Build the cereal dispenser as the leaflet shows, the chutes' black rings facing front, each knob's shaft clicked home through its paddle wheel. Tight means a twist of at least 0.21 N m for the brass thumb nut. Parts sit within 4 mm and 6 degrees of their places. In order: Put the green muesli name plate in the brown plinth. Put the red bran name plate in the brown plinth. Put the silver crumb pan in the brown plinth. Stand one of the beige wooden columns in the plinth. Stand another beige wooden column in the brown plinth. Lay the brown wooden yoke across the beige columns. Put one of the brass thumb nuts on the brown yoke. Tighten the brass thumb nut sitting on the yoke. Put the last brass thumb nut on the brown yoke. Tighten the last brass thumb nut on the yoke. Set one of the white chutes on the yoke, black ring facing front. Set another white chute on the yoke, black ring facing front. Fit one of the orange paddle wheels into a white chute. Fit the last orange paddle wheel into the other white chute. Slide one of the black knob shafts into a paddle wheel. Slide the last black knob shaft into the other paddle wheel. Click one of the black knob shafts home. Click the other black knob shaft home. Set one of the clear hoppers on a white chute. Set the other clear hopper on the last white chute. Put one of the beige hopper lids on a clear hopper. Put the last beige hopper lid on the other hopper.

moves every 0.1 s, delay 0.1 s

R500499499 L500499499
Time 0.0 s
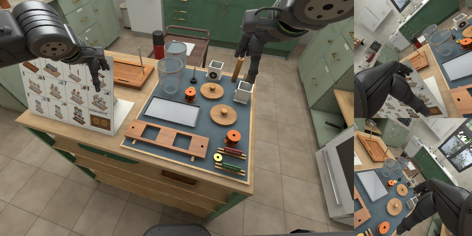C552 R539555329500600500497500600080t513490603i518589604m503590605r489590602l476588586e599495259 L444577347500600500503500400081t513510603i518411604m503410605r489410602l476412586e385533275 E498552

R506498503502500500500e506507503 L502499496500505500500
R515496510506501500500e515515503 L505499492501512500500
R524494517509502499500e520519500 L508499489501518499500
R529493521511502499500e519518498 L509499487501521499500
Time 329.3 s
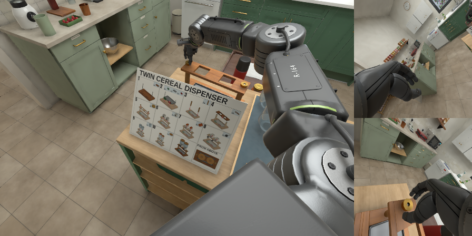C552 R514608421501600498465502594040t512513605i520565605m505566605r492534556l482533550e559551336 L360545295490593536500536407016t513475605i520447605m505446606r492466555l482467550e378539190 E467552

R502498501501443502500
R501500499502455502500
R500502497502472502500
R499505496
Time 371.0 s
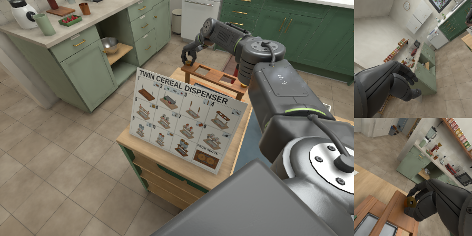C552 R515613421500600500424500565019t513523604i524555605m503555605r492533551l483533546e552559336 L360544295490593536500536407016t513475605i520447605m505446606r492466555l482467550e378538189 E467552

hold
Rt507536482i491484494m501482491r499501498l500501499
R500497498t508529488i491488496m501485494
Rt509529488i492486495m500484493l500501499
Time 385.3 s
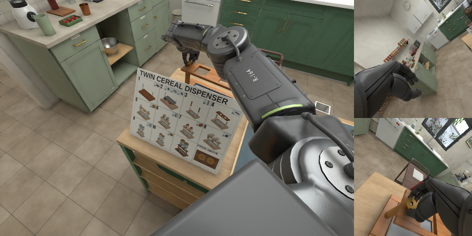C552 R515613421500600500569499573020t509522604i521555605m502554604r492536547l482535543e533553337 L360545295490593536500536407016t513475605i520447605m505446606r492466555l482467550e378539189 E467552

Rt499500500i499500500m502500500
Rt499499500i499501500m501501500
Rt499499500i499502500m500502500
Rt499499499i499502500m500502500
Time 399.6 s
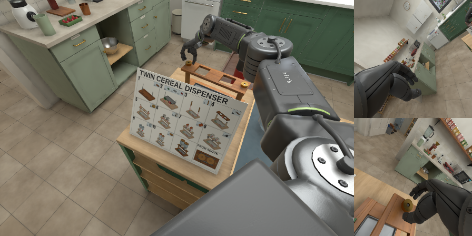C552 R515611421500600500426500568040t512512604i520566605m506565605r492534555l482533550e554557336 L360545295490593536500536407016t513475605i520447605m505446606r492466555l482467550e378538189 E467552

R500508498
hold
hold
R501500498
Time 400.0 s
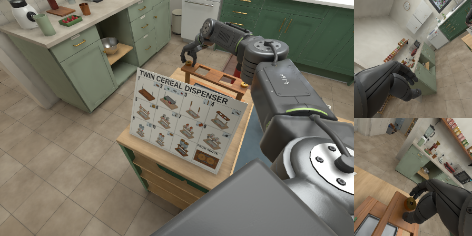C552 R515613421500600500426500568040t512512604i520566605m506565605r492534555l482533550e554558336 L360545295490593536500536407016t513475605i520447605m505446606r492466555l482467550e378538189 E467552

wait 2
Rt501505500i500495500m499495500
hold
Rt500505500i500495500m500494500
Rt500504500i500495500m500495500
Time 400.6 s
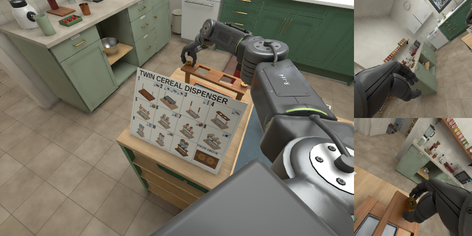C552 R515613421500600500426500568032t513516604i520561605m505561605r492534555l482533550e554558336 L360545295490593536500536407016t513475605i520447605m505446606r492466555l482467550e378538189 E467552

Rt500504500i500495500m500495500
Rt500504500i500494500m500499500
Rt500504500i500500499
Rt501516496i499491498m500491497r500500499l500500499
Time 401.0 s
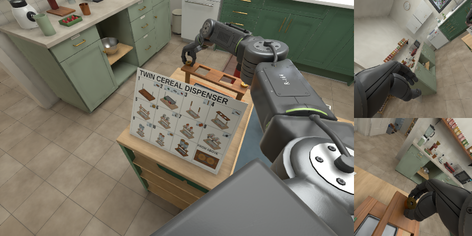C552 R515613421500600500426500568026t513520605i520558606m505559606r492534555l482533550e554558336 L360545295490593536500536407016t513475605i520447605m505446606r492466555l482467550e378538189 E467552

Rt503531487i498483494m499482492r500500498l501500498
Rt506541477i497476490m499476487r500500497
Rm499477488l501500498
Rt506540477i494476490m500477488r500500498l501500498
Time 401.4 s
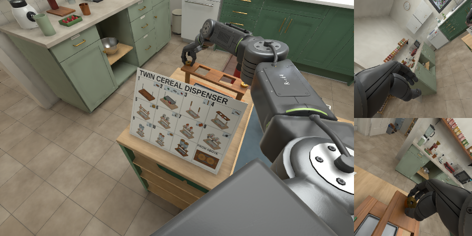C552 R515614421500600500427500568020t512523604i525555605m504556605r492534553l483533548e554558336 L360545295490593536500536407016t513475605i520447605m505446606r492466555l482467550e378538189 E467552

Rt506540477m500477489r500500498l500500498
Rr500500498l500500498
Rt510539479i489482493m498478490r500500498l500500498
Rt511532486i490486495m499481492r500500498
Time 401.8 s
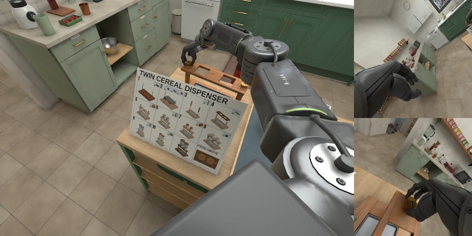C552 R515614421500600500426500568019t508523604i525553605m505557605r492533550l482533545e554558336 L360545295490593536500536407016t513475605i520447605m505446606r492466555l482467550e378538189 E467552

Rt512531486i492485494m499482492r500500498l500501498
R501499498500503500500t509531486r500501498
R500499498500507500500t508535483i495480492m499481491
R500499497500511500500t506538480i495477490m500480490l500501499e506492501
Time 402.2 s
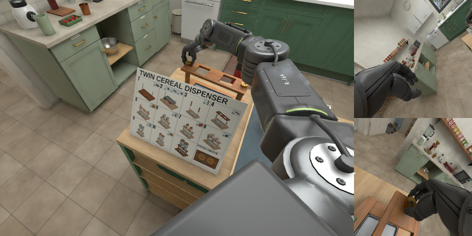C552 R515613421500600500428500570020t515522604i521556606m503555605r492534548l482534544e555558336 L360545295490593536500536407016t513475605i520447605m505446606r492466555l482467550e378538189 E467552

R500499497500513500500t505540478i495475489m501480490r500501499
R500499498500515500500t504541476i497474488m503481489
R500499498500515500500t503541476r499501499
R500498496500515500500t502541476m498479489r499501500
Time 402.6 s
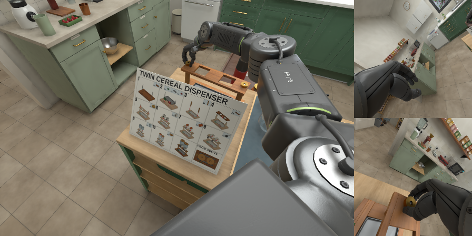C552 R515614421500600500440500580021t518522604i518556605m507555605r492535547l482535543e557555335 L360545295490593536500536407016t513475605i520447605m505446606r492466555l482467550e378538189 E467552

R500499496500515500500t501542476i499475490m497480490
R500499497500515500500
R501499497500515500500
R501498498500515500500
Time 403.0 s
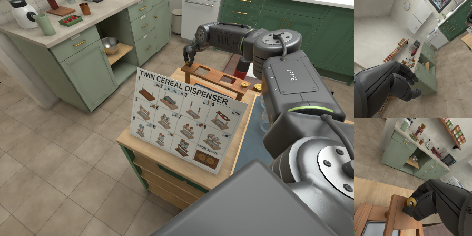C552 R515614421500600500454500589021t518523604i514557605m504555605r491536547l482535543e559552335 L361545295490593536500536407016t513475605i520447605m505446606r492466555l482467550e378538189 E467552

R501498498500515500500t499541477i503474489m500479489
R501498498500515500500
R501499498500515500500
R500499497500515500500t498541477m499479490
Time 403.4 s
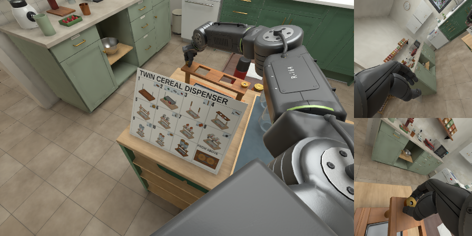C552 R515614421500600500469500595021t517522604i516557606m505555605r491536547l482535543e559550335 L360545295490593536500536407016t513475605i520447605m505446606r492466555l482467550e378538189 E467552

R500498497500516500500
R501499498500516500500
R501499498500515500500e489494502
R501499498500515500500t500541477m498478489
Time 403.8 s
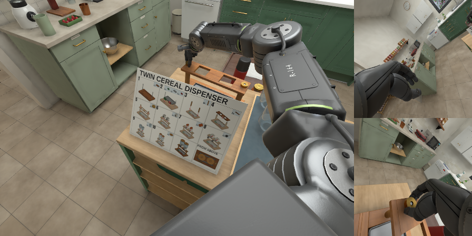C552 R515614421500600500485500599022t513522604i517556605m506556606r491536547l482535543e557548336 L361545295490593536500536407016t513475605i520447605m505446606r492466555l482467550e378538189 E467552

R502499498500515500500
R502499498500515499500
R503499498500515499500i500476490m501477488
R504499498500515499500
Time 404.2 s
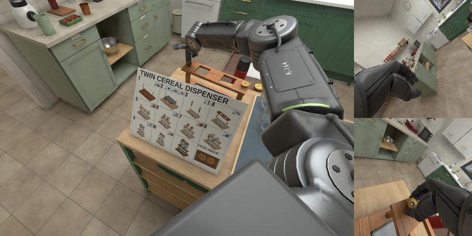C552 R514613421500600500501500600021t510522604i516556605m502556606r491536547l482535543e555547336 L361545295490593536500536407016t513475605i520447605m505446606r492466555l482467550e378538189 E467552

R504498498500516500500e489505503
R504498498500516500500
R504499498500516500500
R504499498500515500500i502475489
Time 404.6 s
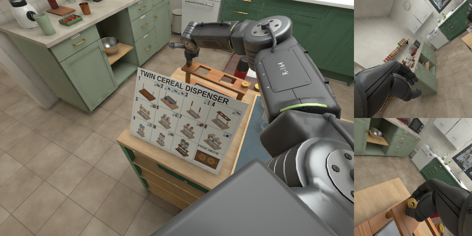C552 R514613421500600501518499598021t510522604i515557605m502556606r491536547l482535543e552547336 L361545295490593536500536407016t513475605i520447605m505446606r492466555l482467550e379538189 E467552

R504498497500516500500
R504498497500516500500
R503499498499515500500i498477491
R503498498499515500500
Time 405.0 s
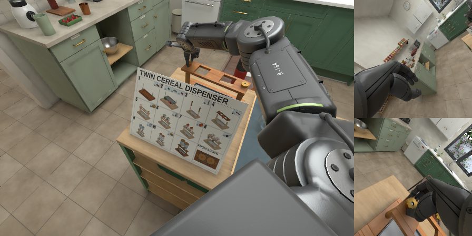C552 R515613421500600501535500594020t509523604i521555605m502556605r491536547l482535543e548548337 L361545295490593536500536407016t513475605i520447605m505446606r492466555l482467550e378538189 E467552

R503498498500515500500
R503498498500515499500t508540478i494481492m502477488
R503498498500515499500
R503498498500515500500
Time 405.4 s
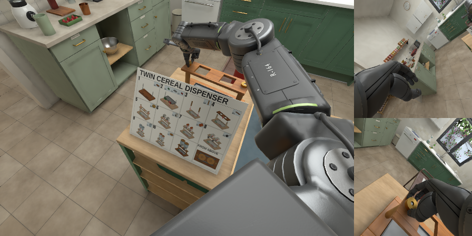C552 R515613421500600501549499587019t505523603i523553605m503556605r491536547l482535543e543549337 L361545295490593536500536407016t513475605i520447605m505446606r492466555l482467550e378538189 E467552

R503498497500516500500t511540478i494480491
R503498497499516500500
R503498497499516500500t513540478
R503498497499513500500
